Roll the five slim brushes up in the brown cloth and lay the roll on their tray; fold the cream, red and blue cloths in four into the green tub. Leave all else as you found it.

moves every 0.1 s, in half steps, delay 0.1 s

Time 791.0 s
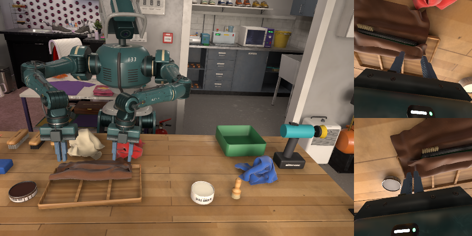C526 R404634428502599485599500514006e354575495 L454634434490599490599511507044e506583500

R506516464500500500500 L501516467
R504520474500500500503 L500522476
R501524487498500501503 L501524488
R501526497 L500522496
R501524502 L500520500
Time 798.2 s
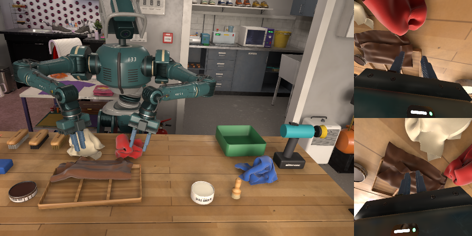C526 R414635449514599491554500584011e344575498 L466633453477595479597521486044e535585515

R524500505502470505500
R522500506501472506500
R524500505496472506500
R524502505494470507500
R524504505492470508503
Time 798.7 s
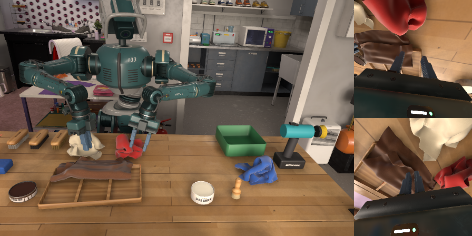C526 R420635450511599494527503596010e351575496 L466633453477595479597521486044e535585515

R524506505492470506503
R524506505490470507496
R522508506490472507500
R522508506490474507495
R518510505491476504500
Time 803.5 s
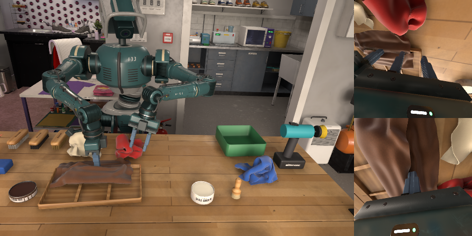C526 R431648440504600499485502599000e375583493 L466633453477595479597521486044e535585515

R500506500
hold
R500504500
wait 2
R500504496500500500510
R501504493500500500513
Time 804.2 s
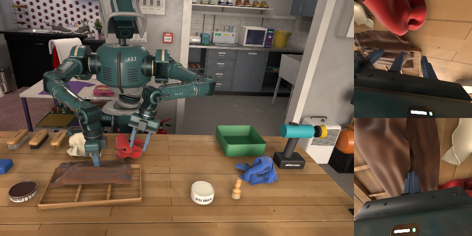C526 R431648440504600499484502599000e375583493 L466633453477595479597521486044e535585515

R500504491
R501504493500500500512
R501504493
R501504493500500500507
R500502491
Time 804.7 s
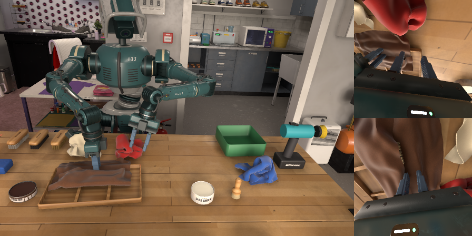C526 R431648438503600499484502599024e378584493 L466633453477595479597521486044e535585515

R501504493500500500507
R500502491
R500502491
hold
hold
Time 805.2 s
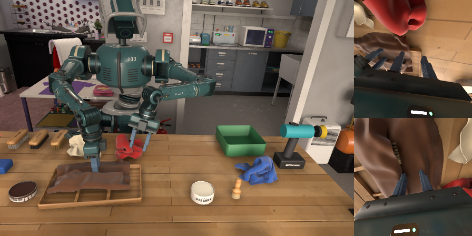C526 R431648436503600499484502599033e381584494 L466633453477595479597521486044e535585515

hold
R500490500
R498478501500500500497
R498470501
R497472503499500498500
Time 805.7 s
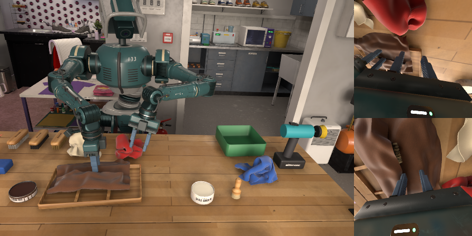C526 R431645436503600499484502599030e380583493 L466633453477595479597521486044e535585515

R493478505499502498500
R489482505501508497503
R485486506501514497500
R479488507501520497500
R475488507501524497500e465486500 Le500500500
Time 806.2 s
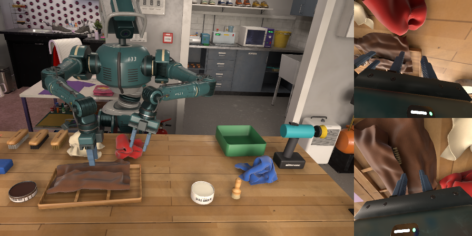C526 R428640438505600498492502600033e374580493 L466633453477595479597521486044e535585515

R473490508501528497500e461486502
R471490508501532497500e460490502 L497500499
R468492507501534497503e457490506 L494500501501500497500
R466494508500534496500 L489504500499498494500
R468496507500534496500 L486504497499498492500
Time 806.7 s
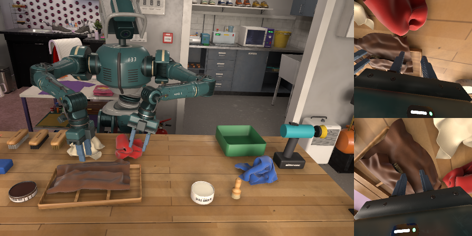C526 R420637440507600497521502598036e363577494 L465633453478595479597519486044e534584514

R472496506500532496500 L479504498499498492500
R475498507500530496500 L479506498499498492500
R476500506500530496500 L476508500499500492500
R478500505498528496500 L475506498498498490500
R478502505498528495500 L475506498500498489500
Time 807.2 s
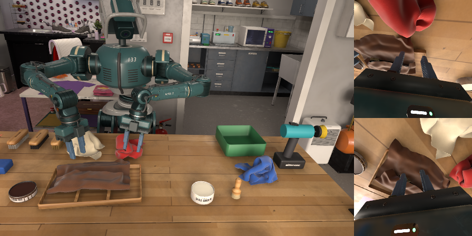C526 R413636441510599494550500587036e353576495 L460635452486596477599511488044e529584510

R476502506495530493500 L476506500500498489500
R476502506493530494500 L478506499498498490500
R478502505493530494500e466494513 L479506498499500492500
R481502506493532494500e467492514 L484504498499500494500
R479502507493532494503e469496514 L488504499499498494500
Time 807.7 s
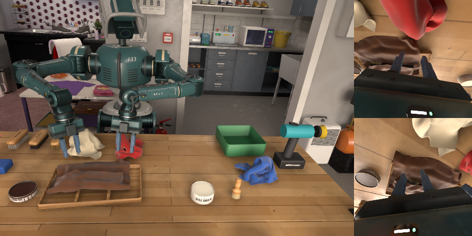C526 R407637443513598485572501569036e343576499 L454636452495597477599502489044e520583505

R478502505491530495500e468496516 L494502501
R480502504490528493500
R482502504491526495500
R484502503493526494500
R486502504493524494500
